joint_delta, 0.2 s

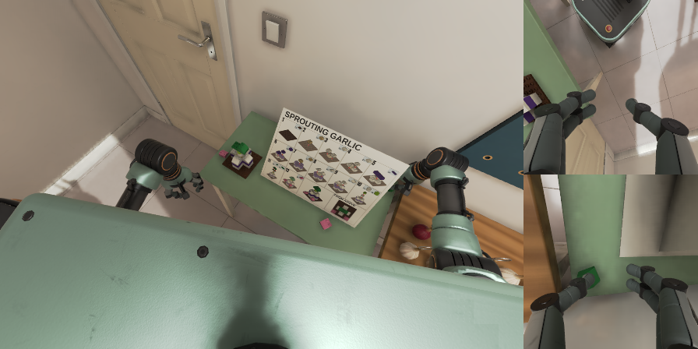R joints 16 27 68 37 -81 -85, 513 -405 795, 11 18 -98, 26 94 20, 44, tips 0 -31 145, 12 30 147, -12 30 146. L joints -18 25 125 24 -103 -34, 317 309 868, 0 0 -100, -67 74 0, 42, tips 0 30 146, 12 -29 147, -12 -28 146. Torso joints 791. Base. Camera 113 11 1531, 43 8 -90, 19 -98 0

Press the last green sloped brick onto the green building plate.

R501499500494497547500t500500500i500500500m500500500 Lt500499500i500500500m500500500 B500500500
